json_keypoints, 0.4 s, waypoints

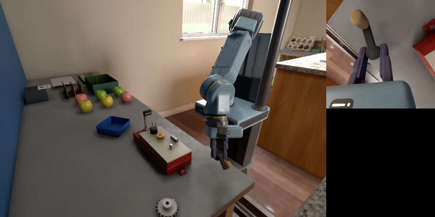R 560 384 856, 21 30 -93, 88 -48 4, 22. Camera 934 658 1214, -50 -76 -42, -83 55 -1
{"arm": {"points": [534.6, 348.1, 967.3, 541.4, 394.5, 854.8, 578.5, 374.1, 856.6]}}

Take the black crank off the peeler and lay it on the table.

{"arm": {"points": [523.1, 366.3, 937.1, 535.5, 402.5, 822.1, 563.3, 384.9, 824.3]}}
